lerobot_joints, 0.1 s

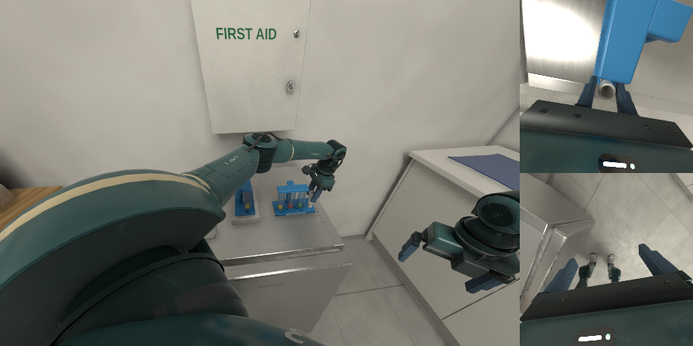R joints 65 11 -60 82 58 -106 40, 512 -32 1005, 8 2 -100, 30 -95 1, 110. L joints 81 31 -97 45 -91 88 -16, 576 340 925, -17 11 -98, 52 85 1, 34. Torso joints 466. Base. Head 51 36. Camera 84 68 1411, 51 63 -58, 78 -63 0
{"right_j1.pos": 65.5, "right_j2.pos": 11.4, "right_j3.pos": -59.7, "right_j4.pos": 82.1, "right_j5.pos": 57.7, "right_j6.pos": -105.9, "right_j7.pos": 40.5, "right_grip.pos": 100, "left_j1.pos": 81.3, "left_j2.pos": 30.9, "left_j3.pos": -96.9, "left_j4.pos": 45.4, "left_j5.pos": -91.0, "left_j6.pos": 87.6, "left_j7.pos": -16.4, "left_grip.pos": 31, "t1.pos": 466.3, "forward.pos": 0.0, "left.pos": 0.0, "turn_left.pos": 0.0, "pan.pos": 51.0, "tilt.pos": 35.5}

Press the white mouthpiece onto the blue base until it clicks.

{"right_j1.pos": 65.5, "right_j2.pos": 11.4, "right_j3.pos": -59.7, "right_j4.pos": 82.2, "right_j5.pos": 57.7, "right_j6.pos": -106.0, "right_j7.pos": 40.5, "right_grip.pos": 100, "left_j1.pos": 83.0, "left_j2.pos": 31.9, "left_j3.pos": -96.7, "left_j4.pos": 47.3, "left_j5.pos": -90.8, "left_j6.pos": 89.3, "left_j7.pos": -15.7, "left_grip.pos": 31, "t1.pos": 466.3, "forward.pos": 0.0, "left.pos": 0.0, "turn_left.pos": 0.0, "pan.pos": 51.0, "tilt.pos": 35.5}
